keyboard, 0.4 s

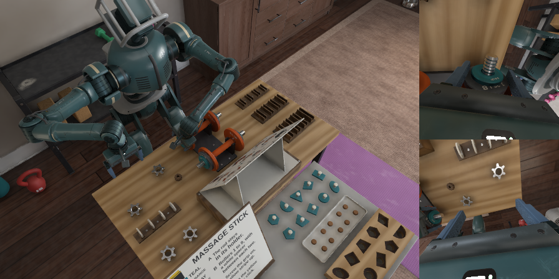R -339 973 626, -1 100 1, -77 -1 -64, 110. L -168 1132 858, -29 91 31, -61 -42 67, 80. Base. Camera 1216, -2 79 61, 100 3 0

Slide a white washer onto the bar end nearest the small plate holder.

R> d5 f23 s25 e27 x49 L> d34 r69 s10 k2 l2
